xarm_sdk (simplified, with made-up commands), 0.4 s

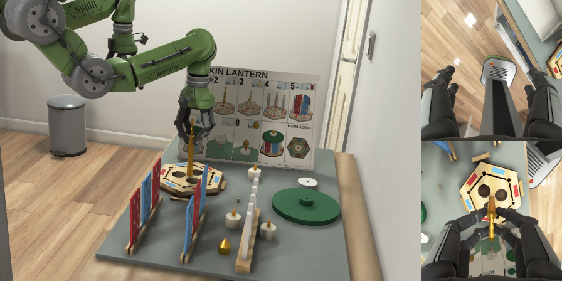R 429 -167 143, 0 0 -100, -59 81 0, 10, tips 18 -13 146, 18 13 146, -18 6 143, -18 -5 143. L 346 171 221, 0 0 -100, 20 -98 0, 126, tips 18 74 147, 18 -74 147, -18 -74 147, -18 74 147. Base. Camera -198 -1298 657, 48 80 -37, 87 -49 7
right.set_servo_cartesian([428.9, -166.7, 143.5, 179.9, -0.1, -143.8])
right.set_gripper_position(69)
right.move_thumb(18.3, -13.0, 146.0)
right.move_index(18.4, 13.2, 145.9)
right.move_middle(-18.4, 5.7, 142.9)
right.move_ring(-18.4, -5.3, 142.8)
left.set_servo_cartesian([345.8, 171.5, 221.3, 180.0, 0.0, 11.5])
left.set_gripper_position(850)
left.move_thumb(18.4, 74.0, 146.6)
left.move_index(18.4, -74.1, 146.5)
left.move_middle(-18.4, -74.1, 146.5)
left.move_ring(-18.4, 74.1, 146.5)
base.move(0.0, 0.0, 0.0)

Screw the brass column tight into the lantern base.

right.set_servo_cartesian([431.0, -182.3, 142.8, 180.0, -0.2, -195.9])
right.set_gripper_position(0)
right.move_thumb(18.5, 1.0, 139.9)
right.move_index(18.4, -7.6, 136.9)
right.move_middle(-18.4, -6.6, 137.0)
right.move_ring(-18.4, 5.7, 137.1)
left.set_servo_cartesian([345.7, 171.4, 221.3, 180.0, 0.0, 11.5])
